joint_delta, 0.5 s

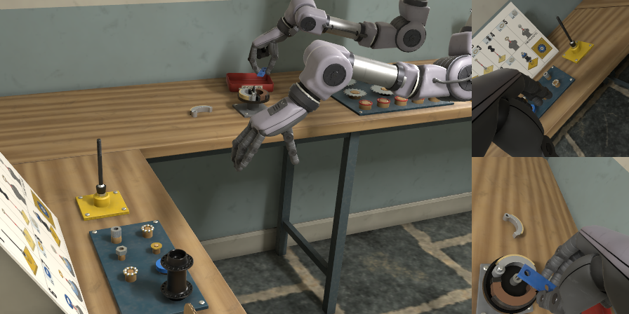R joints -2 3 105 -11 -68 22, 469 -320 906, 0 0 -100, 94 -35 0, 14, tips 15 32 124, 22 61 125, 5 61 125, -12 41 57, -27 39 53. L joints 22 22 83 23 -68 -3, 593 424 960, 0 0 -100, -100 0 0, 96, tips 15 12 123, 26 -105 124, 5 -106 125, -16 -106 122, -40 -102 103. Torso joints 570. Base. Camera 836 1590 1524, -14 -89 -43, -99 13 5

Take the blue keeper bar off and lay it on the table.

R392554480419547761486t501510497i500495499m500495498r500502499l500501498 L500500500499500500500 B500500500
